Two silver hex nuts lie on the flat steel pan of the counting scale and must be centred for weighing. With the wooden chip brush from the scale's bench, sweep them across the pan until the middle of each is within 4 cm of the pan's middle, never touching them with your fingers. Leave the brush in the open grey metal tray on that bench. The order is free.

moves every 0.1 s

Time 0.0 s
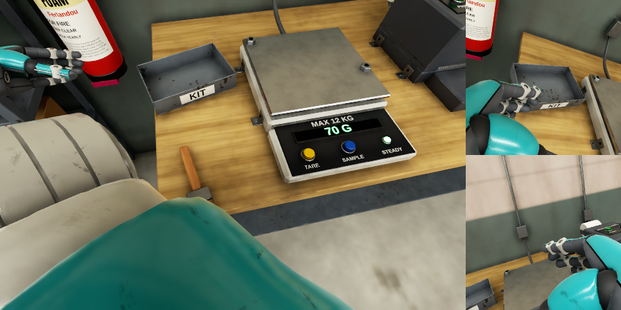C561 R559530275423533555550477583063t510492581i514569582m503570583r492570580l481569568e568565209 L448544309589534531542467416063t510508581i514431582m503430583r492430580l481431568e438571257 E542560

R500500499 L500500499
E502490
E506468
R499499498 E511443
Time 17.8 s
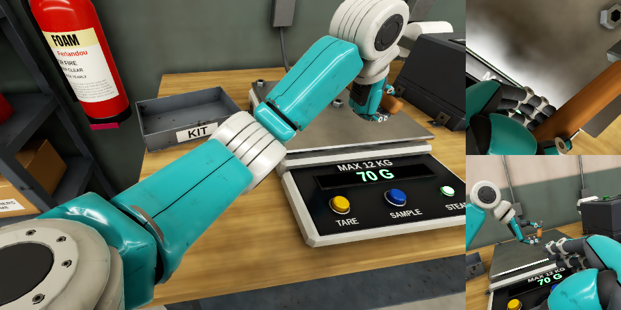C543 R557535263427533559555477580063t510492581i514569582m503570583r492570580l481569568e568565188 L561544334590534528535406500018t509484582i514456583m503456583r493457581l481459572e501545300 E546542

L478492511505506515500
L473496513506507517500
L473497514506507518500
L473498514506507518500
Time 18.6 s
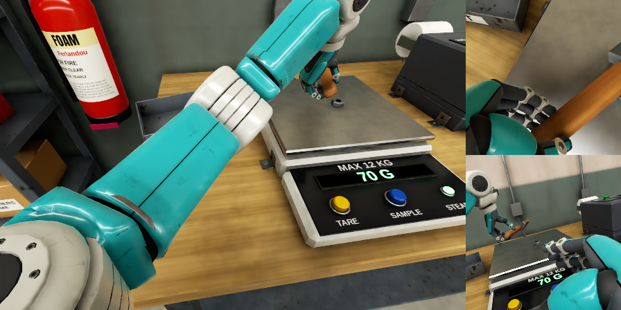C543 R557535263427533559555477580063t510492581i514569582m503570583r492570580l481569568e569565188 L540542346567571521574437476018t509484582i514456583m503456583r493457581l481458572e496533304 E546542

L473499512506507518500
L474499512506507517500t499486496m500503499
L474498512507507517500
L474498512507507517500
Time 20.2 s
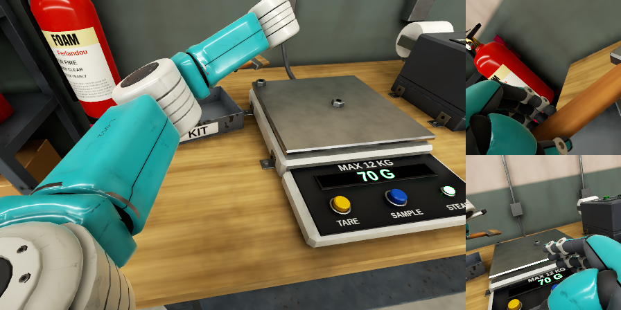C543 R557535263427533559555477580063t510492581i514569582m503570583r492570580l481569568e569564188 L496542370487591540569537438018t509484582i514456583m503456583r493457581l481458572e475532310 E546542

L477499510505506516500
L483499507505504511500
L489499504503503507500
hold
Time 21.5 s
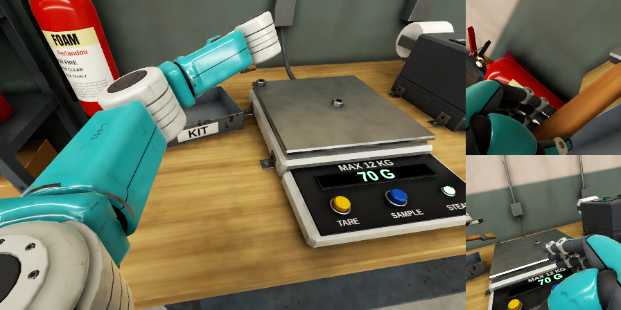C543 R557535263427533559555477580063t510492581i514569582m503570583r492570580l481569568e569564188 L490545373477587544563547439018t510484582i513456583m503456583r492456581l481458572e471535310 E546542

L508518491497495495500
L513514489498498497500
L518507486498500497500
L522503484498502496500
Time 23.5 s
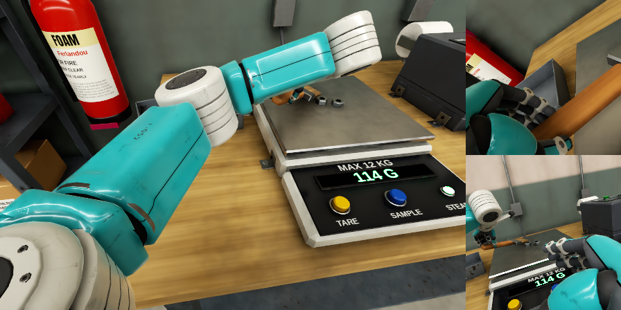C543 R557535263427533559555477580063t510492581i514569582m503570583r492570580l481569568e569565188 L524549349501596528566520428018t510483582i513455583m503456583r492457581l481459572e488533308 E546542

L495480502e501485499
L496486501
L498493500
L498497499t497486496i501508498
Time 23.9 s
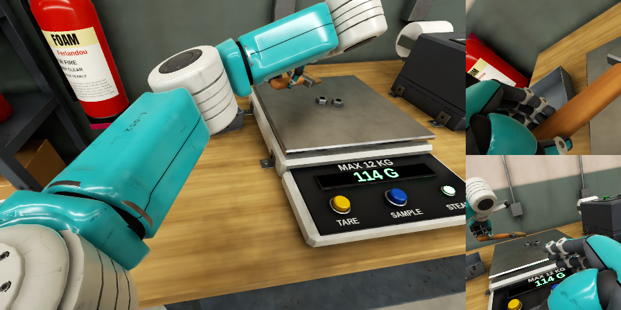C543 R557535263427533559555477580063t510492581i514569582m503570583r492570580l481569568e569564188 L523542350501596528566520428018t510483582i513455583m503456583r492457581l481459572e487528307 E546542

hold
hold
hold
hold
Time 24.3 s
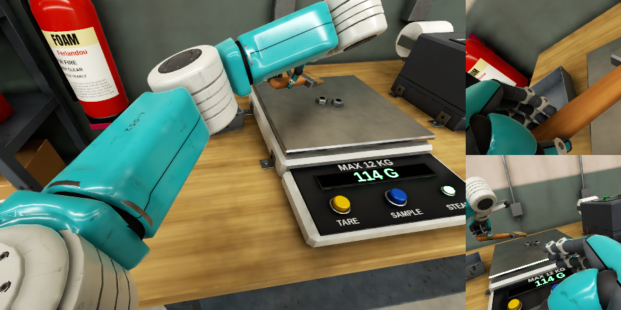C543 R557535263427533559555477580063t510492581i514569582m503570583r492570580l481569568e569564188 L523542350501596528566520428018t509484583i514456583m503456583r492457581l481458572e487528308 E546542

Lt500485496
L498500498
hold
L498499498
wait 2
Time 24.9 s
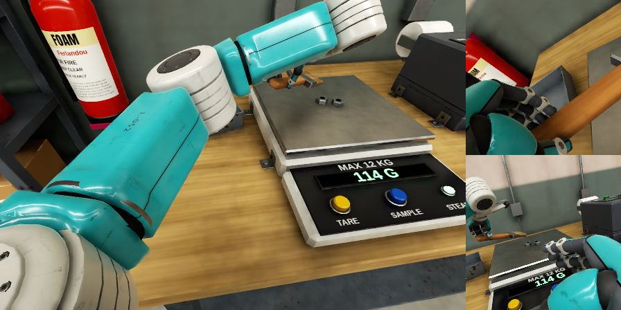C543 R557535263427533559555477580063t510492581i514569582m503570583r492570580l481569568e569564188 L522542350501596528566520428018t509484583i514456583m503456583r492457581l481458572e487528308 E546542

L495499499502501499500
L490499500505502499500
L480499502510503498500e475503506
L472499503513504498500
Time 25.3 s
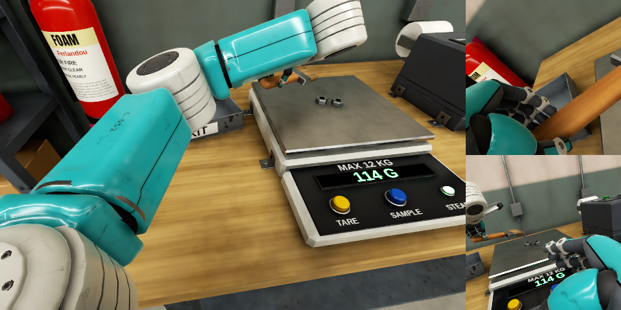C543 R557535263427533559555477580063t510492581i514569582m503570583r492570580l481569568e569565188 L517542351504593537564526428018t509484583i514456583m503456583r492457581l481458572e480529309 E546542

L466499504516505498500
L463499506517506497500
L458500507517508497500t501485496r500501500
L452502508515510496500
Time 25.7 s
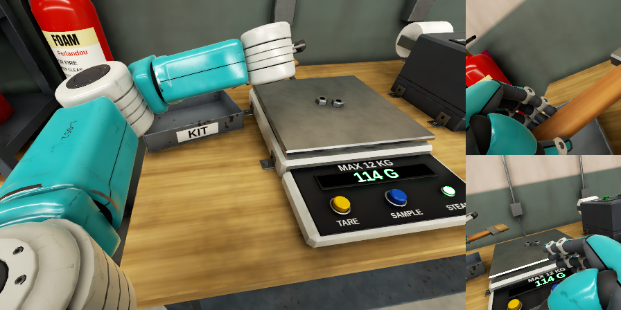C543 R557535263427533559555477580063t510492581i514569582m503570583r492570580l481569568e569565188 L503542354510583555559540430018t509484583i514456583m503456583r492457581l481458572e460533309 E546542

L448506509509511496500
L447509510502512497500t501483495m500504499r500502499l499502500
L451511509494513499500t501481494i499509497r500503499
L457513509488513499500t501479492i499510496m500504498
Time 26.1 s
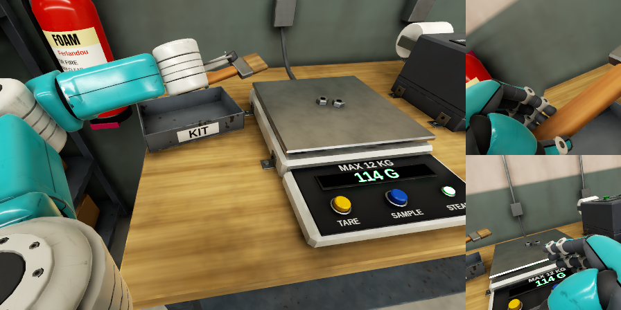C543 R558535263427533559555477580063t510492581i514569582m503570583r492570580l481569568e569565188 L481547359525581553546538420017t510484583i514456583m502456583r492457581l481459572e437533297 E546542

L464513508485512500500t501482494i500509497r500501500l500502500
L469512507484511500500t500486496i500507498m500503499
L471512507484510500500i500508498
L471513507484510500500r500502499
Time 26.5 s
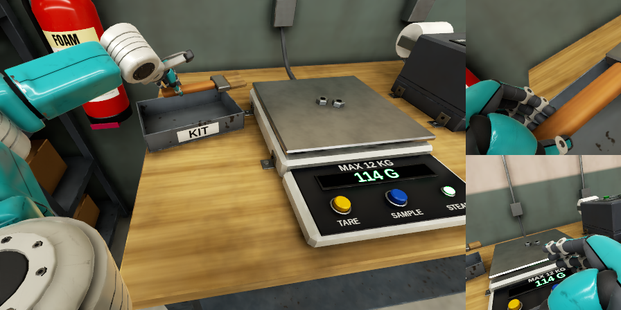C543 R558535264427533559555477580063t510492581i514569582m503570583r492570580l481569568e569565189 L467553362532591528532517407017t510483582i514456583m502456583r492457581l481459572e431532291 E546542

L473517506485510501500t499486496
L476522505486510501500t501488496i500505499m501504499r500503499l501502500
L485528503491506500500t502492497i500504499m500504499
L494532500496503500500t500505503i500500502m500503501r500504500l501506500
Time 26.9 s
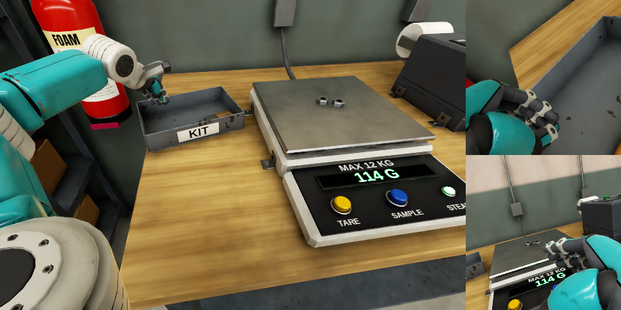C543 R558535263427533559555477580063t510492581i514569582m503570583r492570580l481569568e569565188 L459563364534594509522502402000t510469579i514463581m503462581r492460580l482462572e432532292 E546542

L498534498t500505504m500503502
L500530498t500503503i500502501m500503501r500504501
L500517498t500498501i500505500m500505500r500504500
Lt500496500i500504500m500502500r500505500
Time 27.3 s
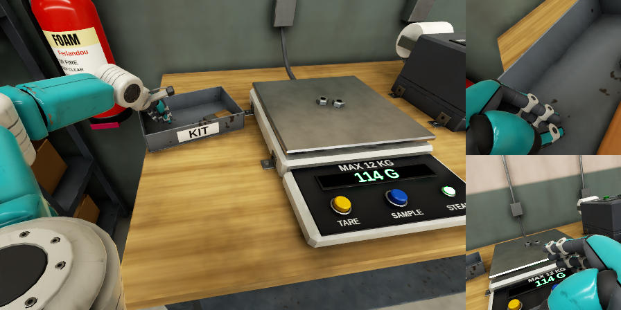C543 R558535263427533559555477580063t510492581i514569582m503570583r492570580l481569568e569565188 L459574364534594508521501402000t510472582i514465583m503466583r492465580l482467572e432533293 E546542

Lt501490496i500506497m500504498
Lt502482492i499510495m500506497
L501499499500499500500t502484493i499508496m500504498r499499500l499499500
L503499499499498501500t502499499i500498500m500495501r499493501l499494501
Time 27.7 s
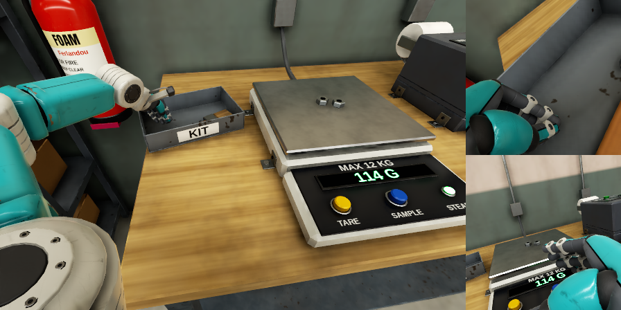C543 R558535263427533559555477580063t510492581i514569582m503570583r492570580l481569568e569565189 L459574364533594509522501402000t508468581i513465583m502467582r492467580l482466572e432533293 E546542

L506497499497495502500t502517501i501486500m500485501r499482501l498484501
L510496499496491504500t501524501i501482500m501481501r500480500l500481500
L513495499495489505500t500520501m501488500r501487499
L516495499494487506500m501492499r501494499
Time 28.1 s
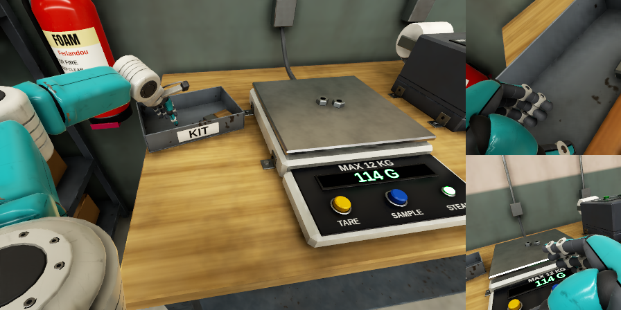C543 R558535263427533559555477580063t510492581i514569582m503570583r492570580l481569568e569565188 L463572364527596506535496406031t510489582i514448583m503449583r492447580l481447573e435534295 E546542

L516495499494487506500l501497499
L517495500494487505500
L517497500494489504500
L517498499495490504500
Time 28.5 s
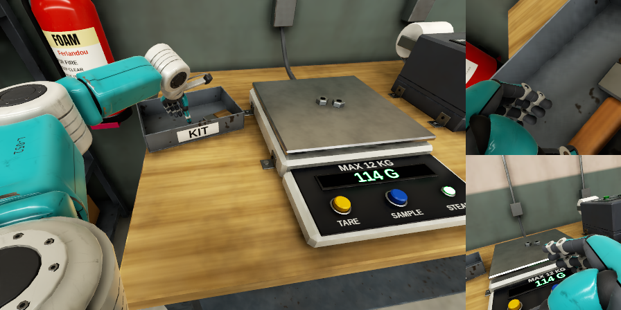C543 R558535263427533559555477580063t510492581i514569582m503570583r492570580l481569568e569565188 L470571364519598501551491415035t510492582i514446583m503446583r492446580l482445572e443535301 E546542

L516500499496491504500
L515502500496492503500
L511505499497494503500
L506509498
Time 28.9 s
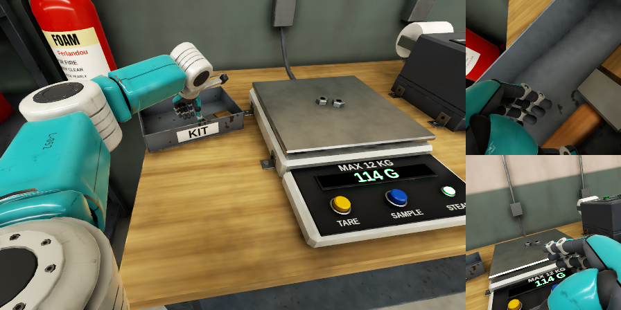C543 R558535263427533559555477580063t510492581i514569582m503570583r492570580l481569568e569565188 L475573364515599498560490421035t510492582i514446583m503446583r492446580l482445572e450536305 E546542

L502511498
L500511498
L500509499
L500506499
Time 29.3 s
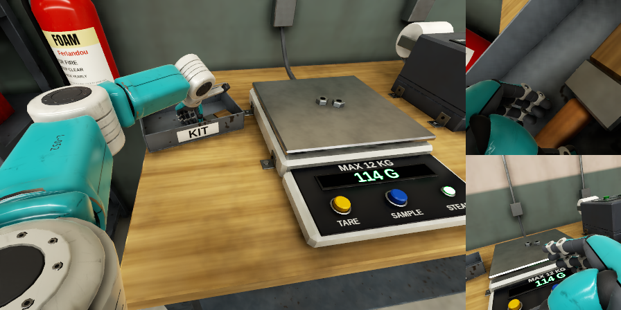C543 R558535263427533559555477580063t510492581i514569582m503570583r492570580l481569568e569565188 L476577365514599498560490421035t510492582i514446583m503446583r492446580l482445572e451538306 E546542

hold
L500500498
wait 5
L500498498
hold
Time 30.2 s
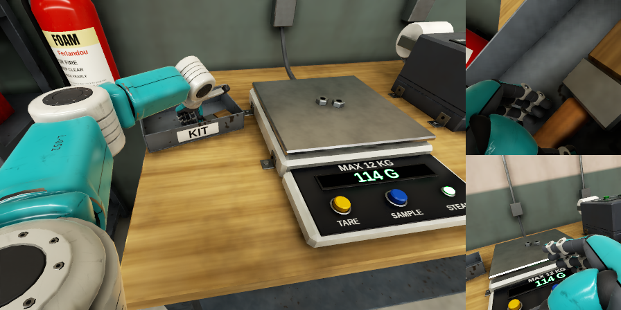C543 R558535263427533559555477580063t510492581i514569582m503570583r492570580l481569568e569565188 L476578365514599498560490421035t510492582i514446583m503446583r492446580l482445572e451538306 E546542

hold
L500499498
hold
Lt500494500i500505500m500505500r500505500l500505500
hold
Lt500494500i500505500m500505500r500505500l500505500
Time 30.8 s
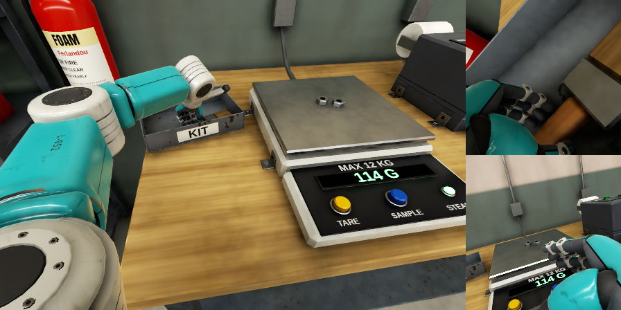C543 R558535263427533559555477580063t510492581i514569582m503570583r492570580l481569568e569565188 L476578364514599498560490421026t510487582i514451583m503451583r492451580l482449572e451538306 E546542

Lt500495500i500506500m500505500r500505500l500505500
Lt500495500i500506500m500505500r500505500l500505500
Lt500495500i500506500m500505500r500505500l500505500
Lt500499500i500501500m500505500r500505500l500505500
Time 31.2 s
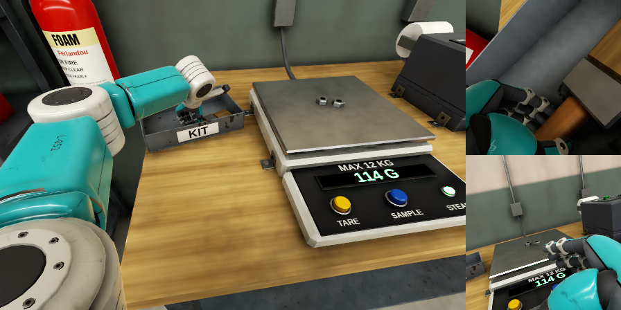C543 R558535263427533559555477580063t510492581i514569582m503570583r492570580l481569568e569565188 L476578364514599498560490421020t510485583i514455583m503455583r492455581l482455572e451538306 E546542

Lt501491498i500504499m500501500r500506500l500505500
Lt501482494i500508497m500502498r500502499
Lt502476491i500511496m500503498r500503499
L500498499m500504498r500504499
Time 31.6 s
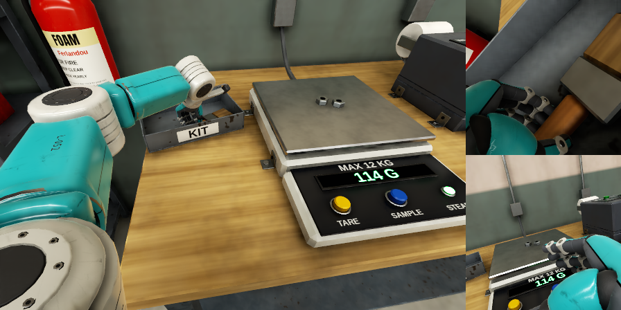C543 R558535263427533559555477580063t510492581i514569582m503570583r492570580l481569568e569565188 L476578364514599498560490421017t511483582i514456583m503455582r492456581l482459572e451538306 E546542

L499496499t501480492i499512496r500504499
L497493501500501500500
L494490504500503500500r501505498
L489491508500506500500
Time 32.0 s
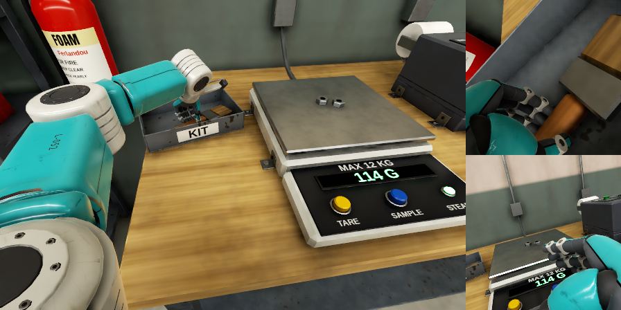C543 R558535263427533559555477580063t510492581i514569582m503570583r492570580l481569568e569565188 L474575366514599497558489419017t511482582i514455583m503455582r492457581l482459572e451537306 E546542

L484496512500511500500
L485501512500512500500t499481493r500503499
L490505507501507500500
L496506501501503500500
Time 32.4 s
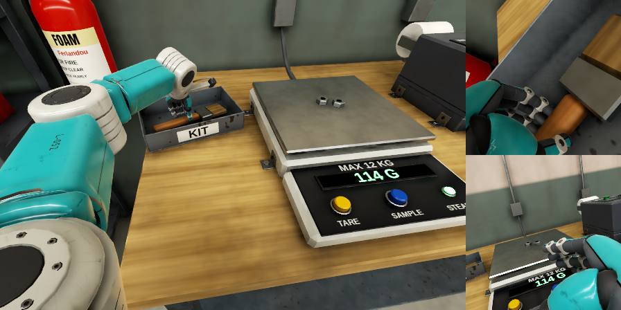C543 R558535263427533559555477580063t510492581i514569582m503570583r492570580l481569568e569565188 L469576371514599496547490412017t511483582i514455583m503455582r491457581l482459572e452538306 E546542

L499505498
hold
L500500498
Lt498481493
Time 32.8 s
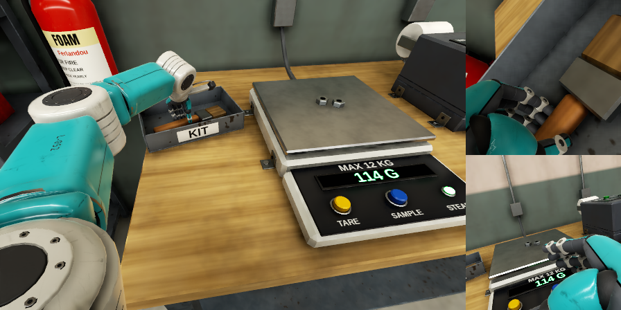C543 R558535263427533559555477580063t510492581i514569582m503570583r492570580l481569568e569565188 L469578371514599496546490412017t511483582i514455583m503455582r491457581l482459572e451538306 E546542

hold
hold
Lt499489497i500507498m500503499r501502499
Lt500499500i500501500m500501500r500501500
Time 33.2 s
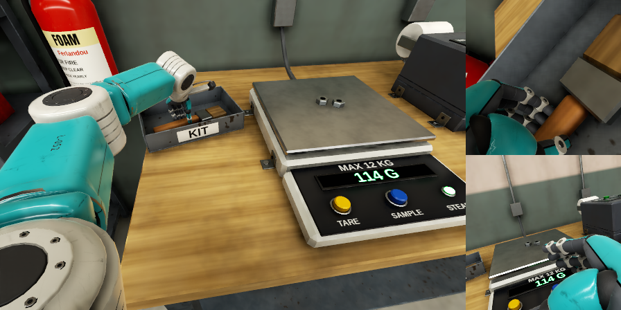C543 R558535263427533559555477580063t510492581i514569582m503570583r492570580l481569568e569565188 L469578371514599496546490412018t510483582i514455583m502455582r492456581l482459572e451538306 E546542

Lt501502500i500498500m500498500r500498500l500498500
L500497498t501503500i500496500m500496500r500496500l500497500
L500493498t500508500i500491500m500490500r500491500l500488500
L500488498t500508500i500492500m500492500r500491500l499488500
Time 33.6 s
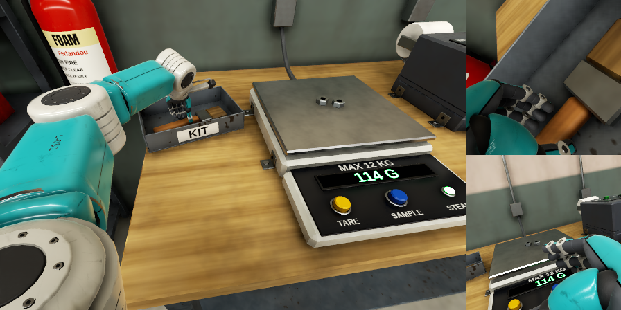C543 R558535263427533559555477580063t510492581i514569582m503570583r492570580l481569568e569565188 L469576371514599496546490412031t510489582i514449583m502448583r492450581l482451572e451538306 E546542

L500479498l500490500
L500470497501500500500t500504500i500497500m500497500r500495500l500494500
L500465492506499500500t500513500i500487500m500486500r500485500l500487496
L500465488511498501500t500515499i500486499m500485500r500487500l500487495
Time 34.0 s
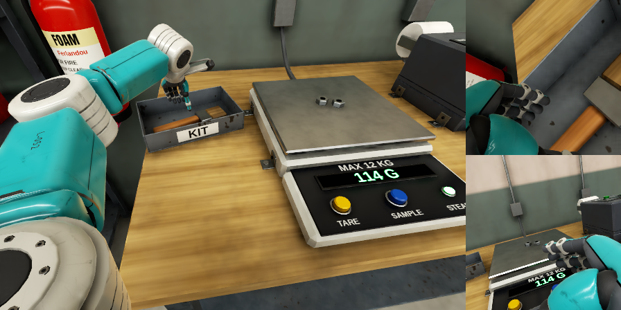C543 R558535263427533559555477580063t510492581i514569582m503570583r492570580l481569568e569565188 L469564369514599502547495412053t510500583i514437584m502438583r491437581l481438570e449535305 E546542

L500472485515498502500i500489499r500490499
L501480483517498502500r500495499
L501485483517498501500
L501487483517498501500
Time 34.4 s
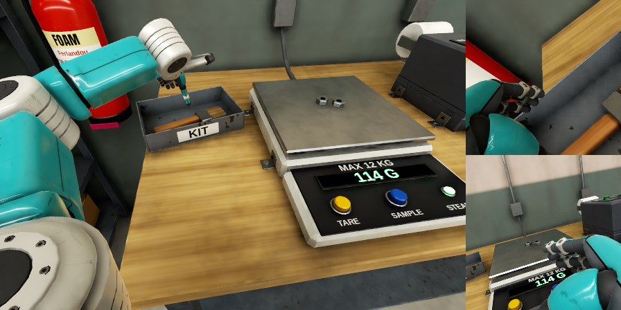C543 R558535263427533559555477580063t510492581i514569582m503570583r492570580l481569568e569565188 L469556364511597523550514414063t510508581i514431582m502430583r491430580l482431567e440533299 E546542

L501488484515498501500
L501490486513498501500
L501493490509499501500
L500495494506499500500
